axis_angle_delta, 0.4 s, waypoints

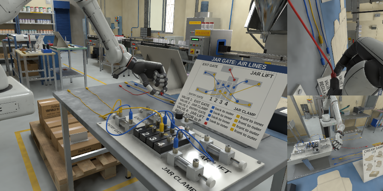R 746 -124 83, 4 -73 -68, 100 2 5, 0, tips 24 52 155, 26 79 157, 9 61 92, -14 58 82, -30 58 74. Base. Camera -2 -849 390, 63 72 -29, 76 -65 2

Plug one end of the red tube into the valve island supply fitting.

position: -1.5 -3.1 7.3; rotation: 0.98 -0.15 0.10 16.9; gripper: 0.0; thumb: 0.4 2.2 -1.3; index: 0.4 -2.1 -1.4; middle: 0.0 0.2 -0.3; ring: -0.1 0.2 -0.3; little: 0.0 0.1 -0.2
base: -0.1 -0.1 0.0
